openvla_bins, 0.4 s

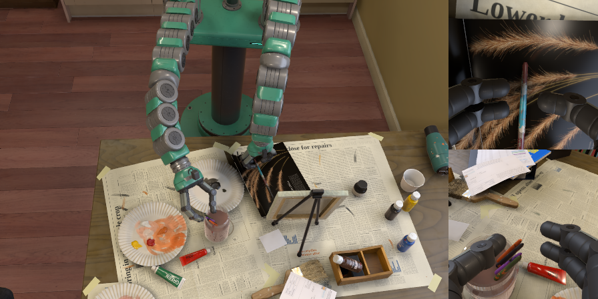R -57 191 1301, 46 89 -1, -77 40 -49, 34, tips 0 -26 145, 12 25 147, -12 25 147. L 122 52 1594, -3 56 83, 94 -26 21, 24, tips 0 22 130, 12 -20 131, -12 -20 131. Camera 1365, 3 -56 -83

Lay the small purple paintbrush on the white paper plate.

131 135 143 128 128 128 70 128 128 128 128 128 128 128 128 128 128 134 137 128 128 128 49 128 128 128 128 128 128 128 128 128
